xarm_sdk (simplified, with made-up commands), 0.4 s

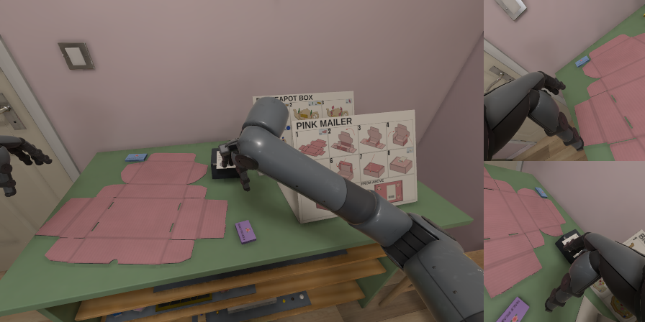R 577 0 945, 0 0 -100, 91 42 0, 96, tips 17 -13 122, 29 106 123, 6 107 125, -18 107 121. L 540 516 985, 3 -3 -100, -99 -15 -3, 96, tips 17 13 122, 29 -106 123, 6 -107 125, -18 -107 121. Base. Camera 138 -2 1290, 82 -2 -57, -3 -100 0
right.set_servo_cartesian([576.9, -0.4, 945.0, -180.0, 0.3, 115.1])
right.set_gripper_position(850)
right.move_thumb(16.8, -12.7, 121.9)
right.move_index(29.1, 106.0, 123.5)
right.move_middle(5.6, 107.0, 124.6)
right.move_ring(-18.0, 106.8, 121.1)
left.set_servo_cartesian([540.2, 515.7, 984.7, -178.6, -2.2, -81.2])
left.set_gripper_position(850)
left.move_thumb(16.9, 12.7, 121.9)
left.move_index(29.1, -106.0, 123.5)
left.move_middle(5.6, -106.9, 124.6)
left.move_ring(-18.0, -107.0, 121.0)
base.move(0.0, 0.0, 0.0)

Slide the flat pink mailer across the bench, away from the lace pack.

right.set_servo_cartesian([577.0, 0.8, 944.7, -179.9, 0.3, 115.1])
left.set_servo_cartesian([579.3, 525.6, 930.8, -183.4, -0.3, -86.1])
